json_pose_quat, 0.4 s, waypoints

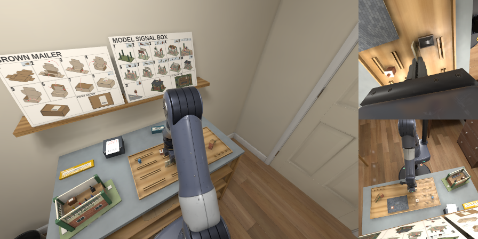R 465 -96 56, 0 0 -100, -100 4 0, 3. Base. Camera 16 110 755, 68 -39 -62, -50 -87 0
{"arm": {"position": [0.465, -0.096, 0.056], "rotation": [0.002, -0.693, 0.721, -0.001], "gripper": 0.003}, "base": [0.000, 0.000, 0.000]}

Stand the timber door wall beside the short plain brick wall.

{"arm": {"position": [0.466, -0.084, 0.076], "gripper": 0.000}, "base": [0.000, 0.000, -0.001]}
